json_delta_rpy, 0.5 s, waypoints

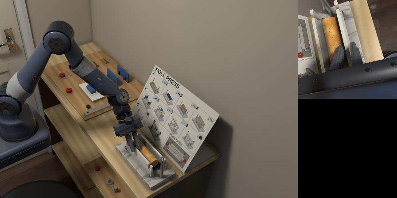R 404 -387 90, -2 -58 -82, -100 4 -1, 17. Base. Camera -165 -1126 1122, 50 59 -63, 78 -62 4

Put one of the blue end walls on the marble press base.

{"arm": {"position": {"x": 5.9, "y": 13.2, "z": 54.5}, "rotation": {"roll": 0.2, "pitch": 0.1, "yaw": 0.4}}}
